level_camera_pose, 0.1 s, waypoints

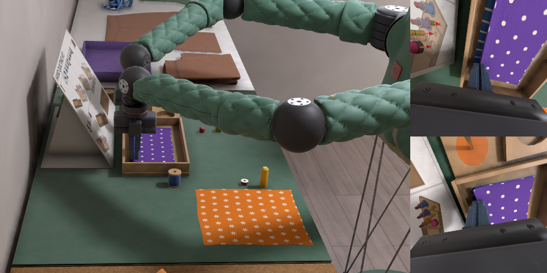R -162 853 1852, -1 100 0, 99 0 11, 2. L -143 853 1663, 0 100 0, 99 1 11, 2. Camera 891, 3 43 90, 100 -6 0
R459713713499600500599500511002 L464713666500600500599501511002

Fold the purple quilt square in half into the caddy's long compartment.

R459713713499600500599500511016 L464713666500600500599501511016
